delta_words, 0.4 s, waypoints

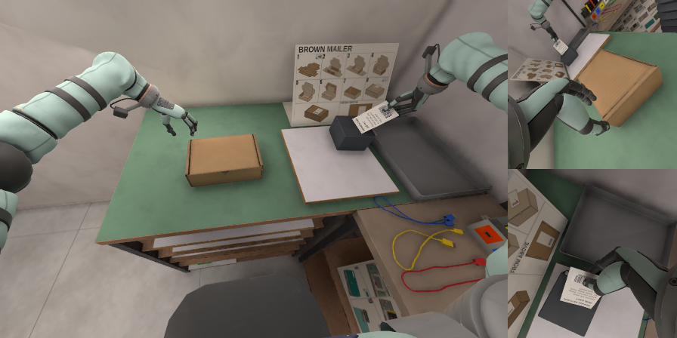R 461 342 510, -59 73 35, 75 65 -9, 0, tips 12 34 103, 18 40 104, 5 43 104. L -219 379 421, 2 100 0, -100 2 -8, 44, tips 13 -11 104, 18 -68 105, 4 -67 105. Base. Head -8 44. Camera 501, 2 80 59, 100 -2 0

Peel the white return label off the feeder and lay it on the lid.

R up 11t505519491i498486492m500492495 L right 0 open 1t500500500i500500500m500500500 B500500500 E500500
